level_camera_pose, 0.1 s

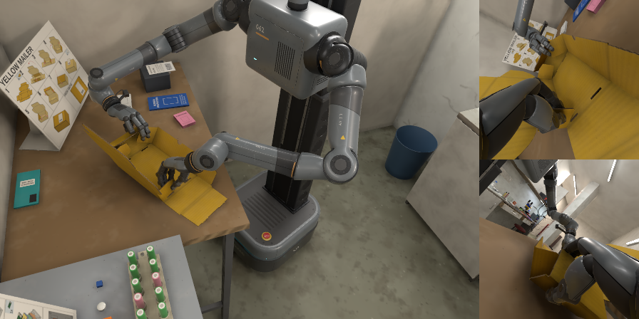R -312 879 940, 39 81 -44, 64 -58 -50, 56, tips 16 9 123, 27 82 124, 6 82 124, -13 41 62. L -175 893 732, -32 92 -24, 77 10 -63, 0, tips 17 -39 123, 24 -52 124, 6 -53 123, -13 -54 120. Base. Camera 1743, 4 72 69, 100 -5 0
R422720485539581456564442450056t500500500i500500500m500500500r500500500 L456723433468592476577510437000t500500500i500500500m500500500r500500500 B500500500

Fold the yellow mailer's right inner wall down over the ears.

R422720485539581456564442450041t501503500i500498500 L458727435463587468576509436000t504474488i499517492m500508496r500502499
